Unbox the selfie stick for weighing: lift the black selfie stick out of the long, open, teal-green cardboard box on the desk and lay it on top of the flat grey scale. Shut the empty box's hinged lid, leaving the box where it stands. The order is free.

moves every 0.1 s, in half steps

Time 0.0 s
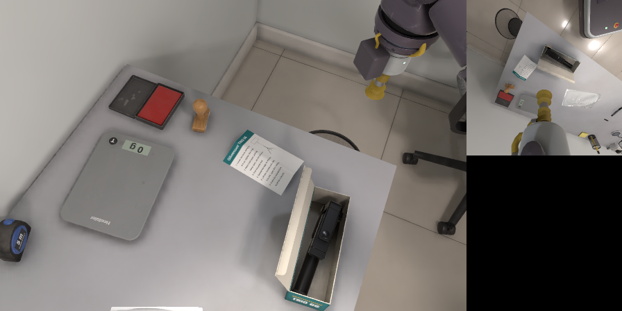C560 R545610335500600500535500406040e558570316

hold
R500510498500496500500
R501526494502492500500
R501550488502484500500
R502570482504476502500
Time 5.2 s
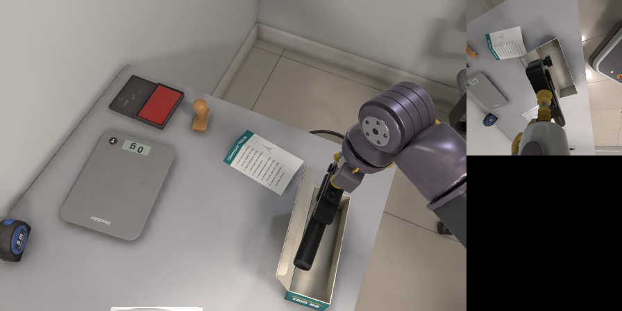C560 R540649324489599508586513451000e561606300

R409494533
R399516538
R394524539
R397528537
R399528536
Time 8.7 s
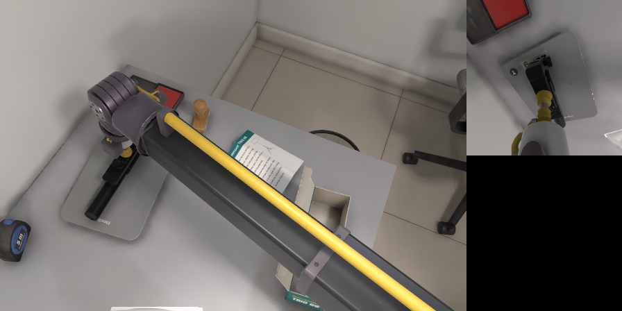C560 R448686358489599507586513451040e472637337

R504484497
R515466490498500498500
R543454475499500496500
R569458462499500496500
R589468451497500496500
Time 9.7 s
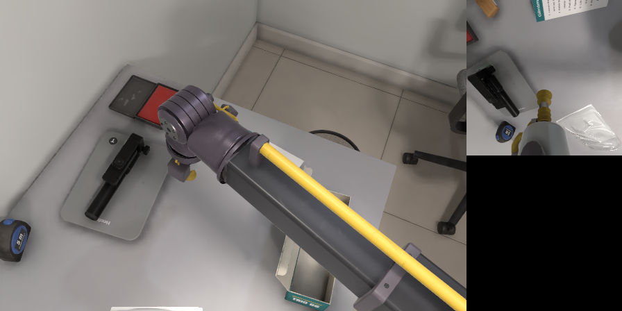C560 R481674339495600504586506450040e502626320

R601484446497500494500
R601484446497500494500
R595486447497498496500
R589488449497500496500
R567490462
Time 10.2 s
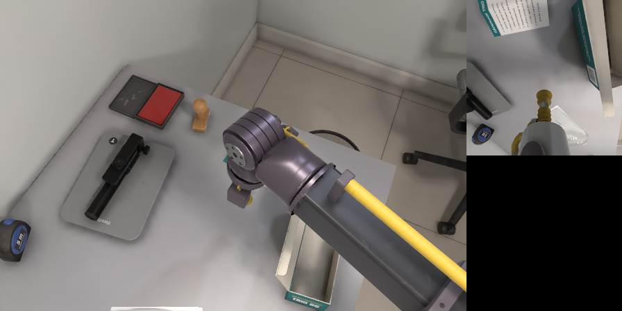C560 R508670324499600501587501450040e524623307

R543494475498500498500
R522498489
R511498495
hold
hold
hold
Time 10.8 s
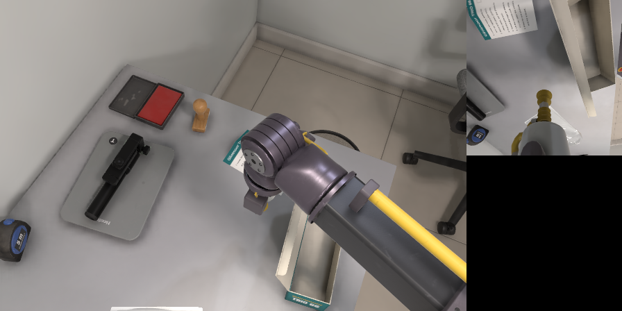C560 R512669322500600500587500450040e530622304

R511514495
R525526491
R542532487
R550530484
R555520481
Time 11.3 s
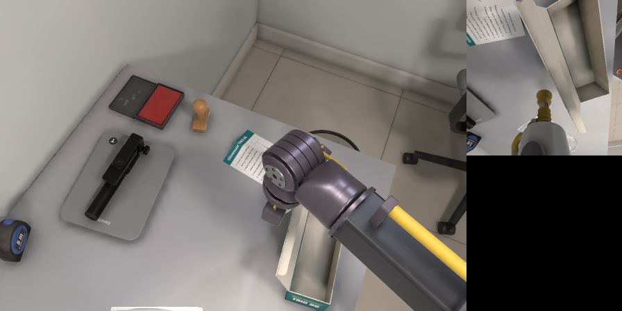C560 R521676319500600500587500450040e537627301

R555508483
R554502485
R552504484
R551512482
R546522484
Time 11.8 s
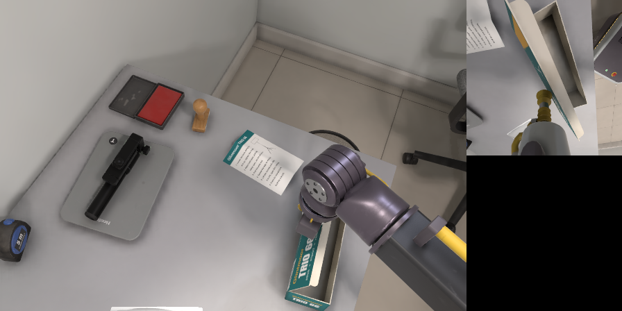C560 R535678314499600500587501450040e550629296

R542534487
R533540490
R523542493
R513538496
R506532499
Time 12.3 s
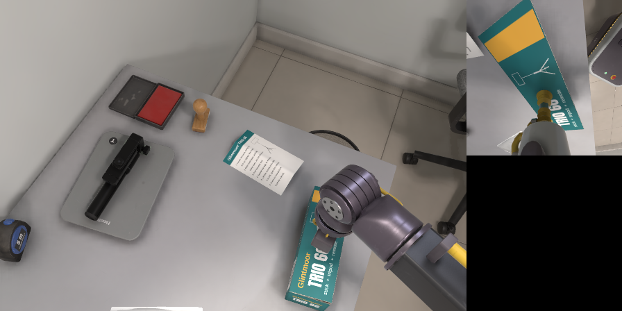C560 R541688312500600500587500450040e557637293

R502526500
R502518500
hold
hold
hold
R500488500
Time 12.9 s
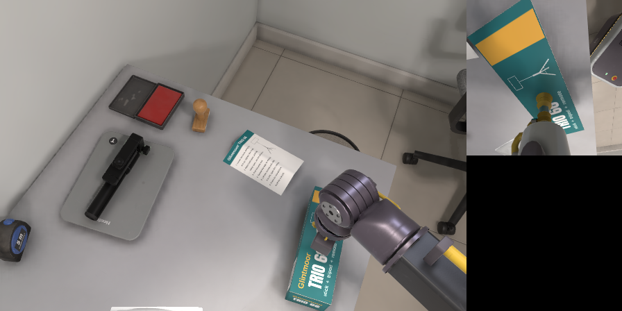C560 R542690312500600500587500450040e557640293

R500472500
R502448498
R505430495
R512416487
R519416480
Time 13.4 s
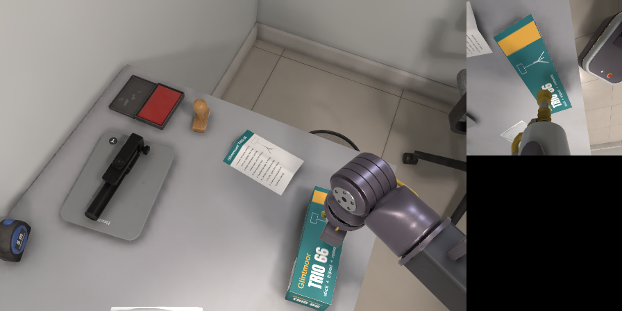C560 R543674311500600500587500450040e559628292

R523422475
R526432473
R521450476
R514468484
R507486493
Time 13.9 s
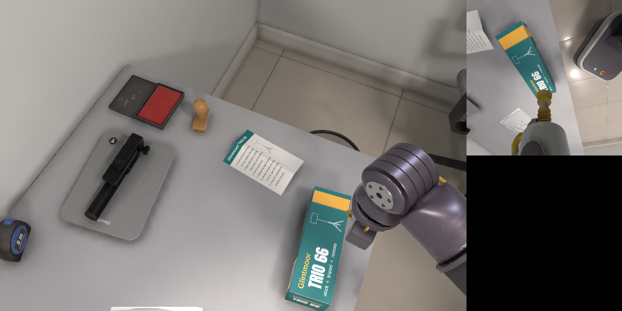C560 R548661305500600500587501450040e564615286

R502496498
hold
hold
hold
hold
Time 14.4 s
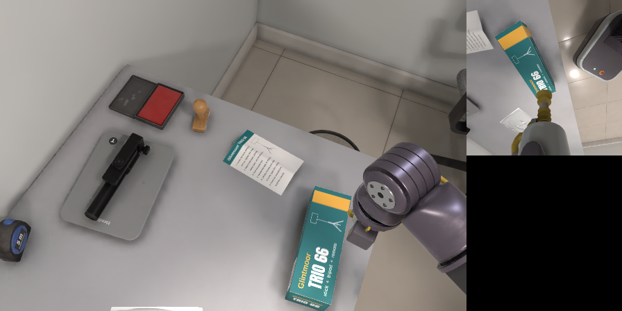C560 R548660305500600500587500450040e564615286

hold
hold
hold
